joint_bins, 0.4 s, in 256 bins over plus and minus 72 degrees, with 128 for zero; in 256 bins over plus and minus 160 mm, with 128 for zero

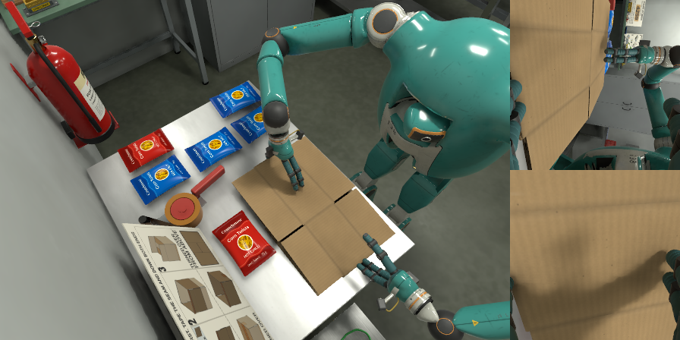R joints 65 59 -50 109 80 -84 -32, 449 -171 50, 0 20 -98, -2 98 20, 126, tips 0 -84 141, 12 74 147, -12 74 147. L joints 49 73 -59 91 -13 56 -112, 439 176 84, 2 -98 -22, 1 -22 98, 126, tips 0 75 146, 12 -76 146, -12 -75 147. Torso joints 455. Base. Camera 807 260 987, -26 -45 -86, -82 57 -4

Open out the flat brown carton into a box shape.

128 128 128 128 128 128 128 250 128 134 128 128 128 128 128 128 128 128 128 128 128 128 128 128 255 128 128 128 128 129 128 128 128 128 128 128 128 128
